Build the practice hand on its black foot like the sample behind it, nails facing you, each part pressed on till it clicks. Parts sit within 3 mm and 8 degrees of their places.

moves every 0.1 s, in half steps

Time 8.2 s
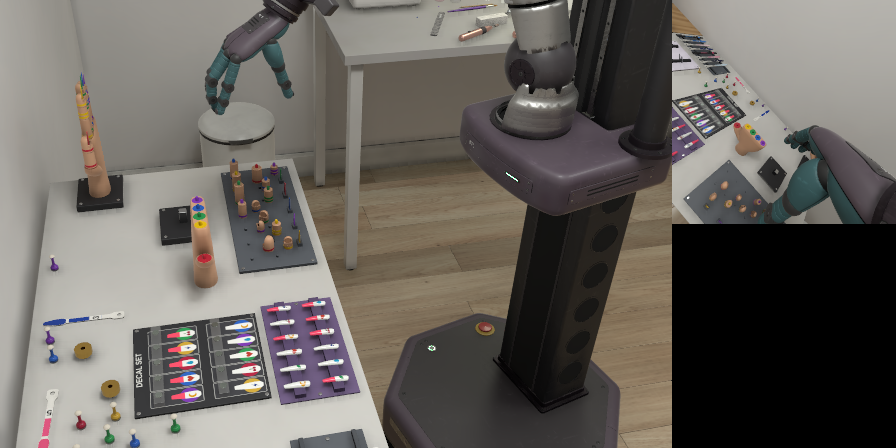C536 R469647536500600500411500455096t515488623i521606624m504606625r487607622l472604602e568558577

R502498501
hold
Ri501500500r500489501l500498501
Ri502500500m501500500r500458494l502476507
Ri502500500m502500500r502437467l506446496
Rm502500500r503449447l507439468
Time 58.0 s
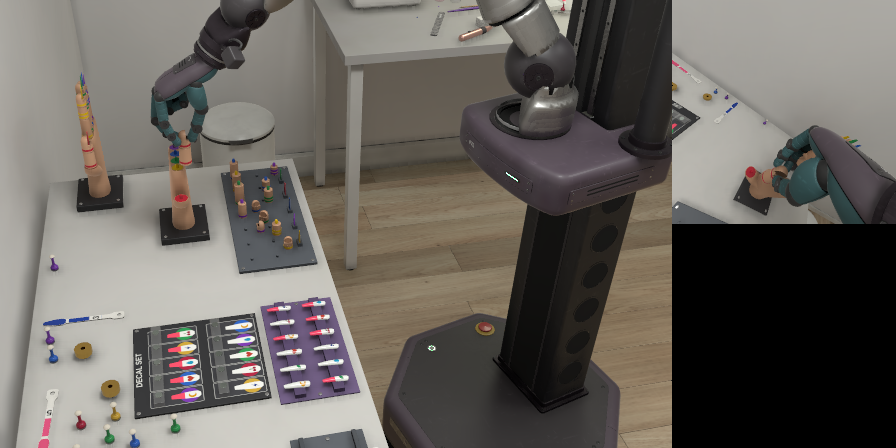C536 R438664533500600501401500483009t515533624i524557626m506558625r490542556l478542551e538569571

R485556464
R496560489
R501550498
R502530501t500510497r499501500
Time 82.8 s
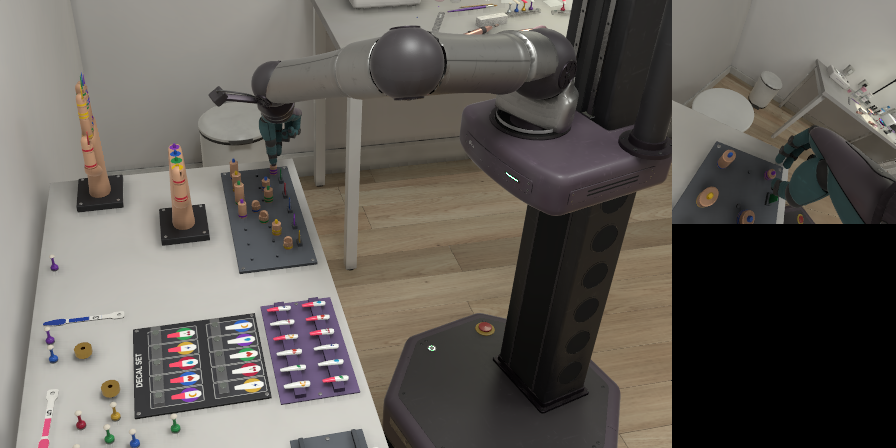C536 R471704591501600500499500600020t515529625i523564625m506565625r490540566l479539560e525616502

R500478503500488500500
R500482503500474500500
R503484502500456500500
R503482502500442500500
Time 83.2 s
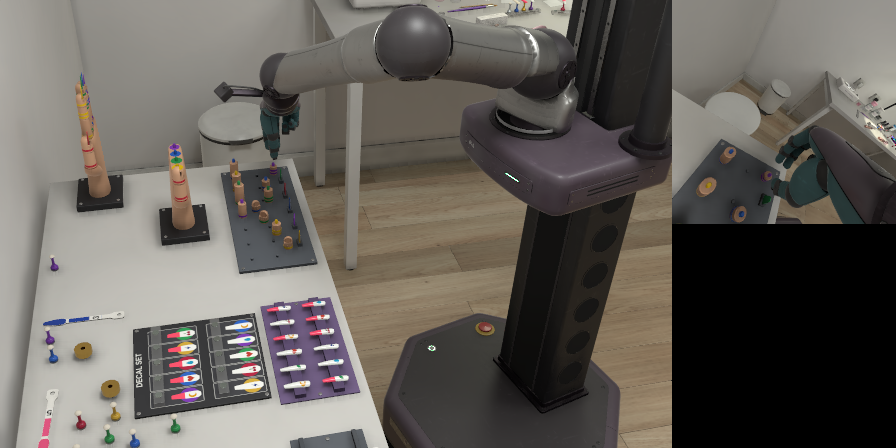C536 R471701591501600500482500598020t515529625i523564625m506565625r490540566l479539560e527609503

R502484504498428499500
R502486504498418499500
R502490504500418500500
R502490501500420500500
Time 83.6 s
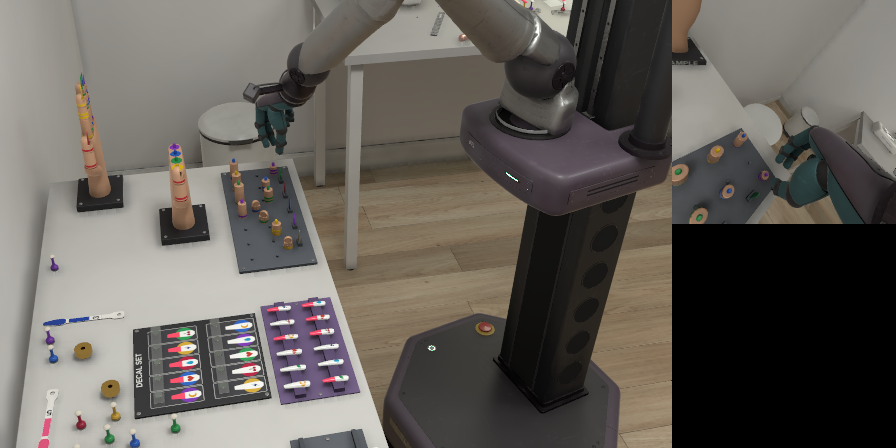C536 R472700592502600500439501579020t515529625i523564625m506565625r490540566l479539560e529586523

R500490500500426503500
R498490499499430502500
R498490499499432502500
R497490500499434502500
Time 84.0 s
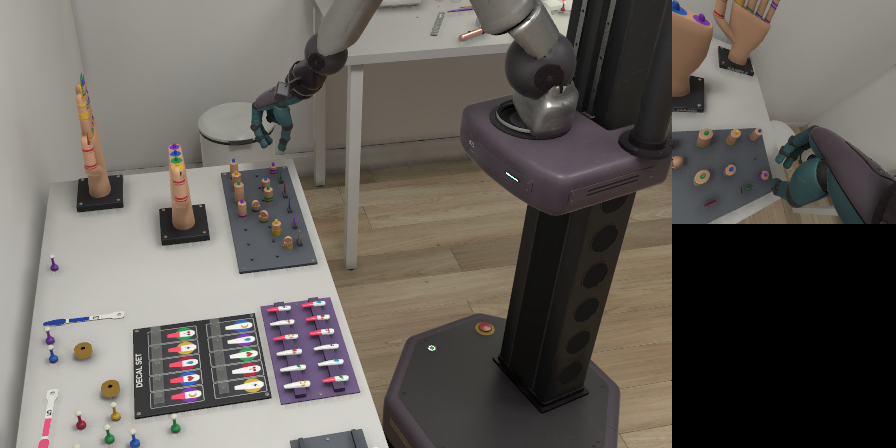C536 R471699591502600501412501547020t515529625i523564625m506565625r490540566l479539560e534571555

R500492500499436502500
R502494501497436500500
R502496501497436500500
R502496501497436500500
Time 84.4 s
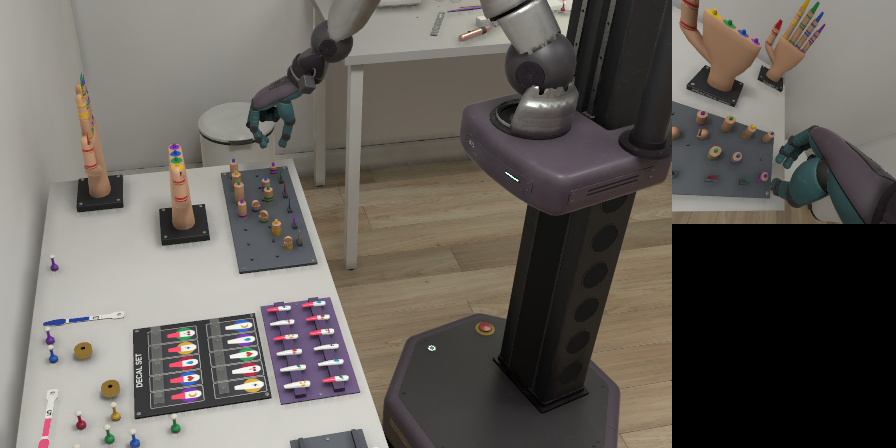C536 R471697591501600501401501510020t515529625i523564625m506565625r490540566l479539560e542569583

R502498501497434500500
R502498501497430500500
R503498502497426500500
R502494504497420500500
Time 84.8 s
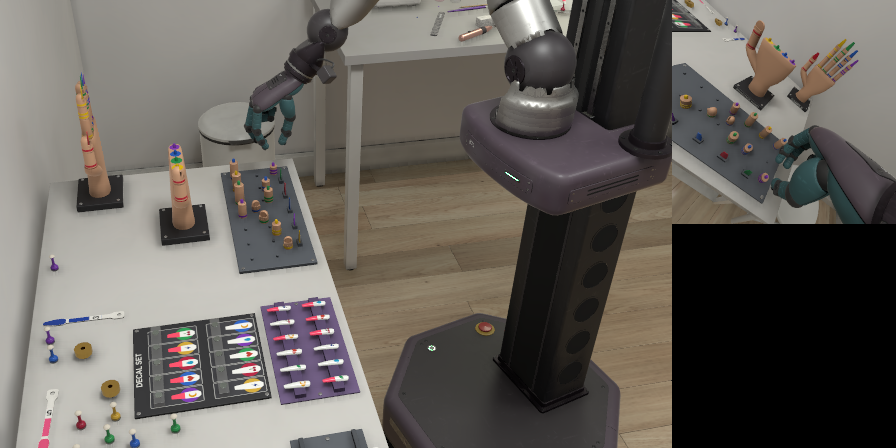C536 R471697591501600501405501468020t515529625i523564625m506565625r490540566l479539560e555580614

R501494506497416500500
R501492506497414500500
R500494503497414500500
R503498500497420500500
